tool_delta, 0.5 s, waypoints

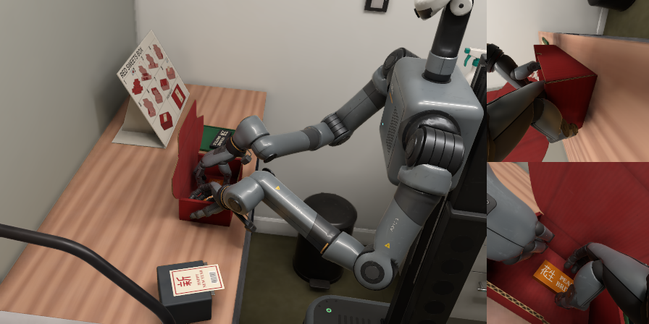R -38 894 1177, 0 100 0, -99 0 13, 51, tips 17 13 124, 27 80 125, 6 81 124, -16 81 121. L -78 894 1055, -77 63 5, -14 -9 -99, 24, tips 17 -26 124, 25 -67 124, 6 -67 125, -14 -67 121. Base. Camera 931, 3 56 82, 100 -6 0

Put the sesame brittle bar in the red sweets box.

R459492414500500501499t500501500i500499500m500499500r500499500 L500500500500500500499t500500500i500500500m500501500r500500500 B500500500
